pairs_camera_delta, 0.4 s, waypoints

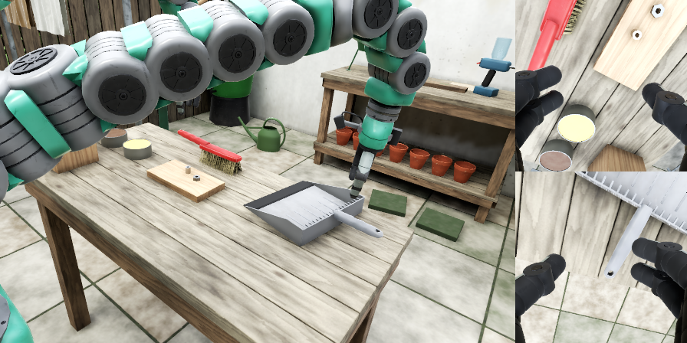R 209 22 736, -16 86 48, 33 -41 85, 55, tips 0 -39 146, 12 33 146, -12 33 146. L -206 -193 1023, -7 89 45, -21 43 -88, 67, tips 0 44 146, 12 -40 147, -12 -40 147. Camera 519, 6 -89 -46

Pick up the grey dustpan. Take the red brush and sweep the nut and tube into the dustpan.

R: position x=+46 y=+39 z=+31 rotation rx=-1.0 ry=+25.1 rz=+13.4 grip=+1 thumb thumb_x=+0 thumb_y=+2 thumb_z=+0 index index_x=+0 index_y=+3 index_z=+0 middle middle_x=+0 middle_y=+3 middle_z=+0 | L: position x=+57 y=+47 z=+82 rotation rx=-1.3 ry=+22.3 rz=+11.0 grip=-1 thumb thumb_x=+0 thumb_y=-2 thumb_z=+0 index index_x=+0 index_y=-1 index_z=+0 middle middle_x=+0 middle_y=-1 middle_z=+0
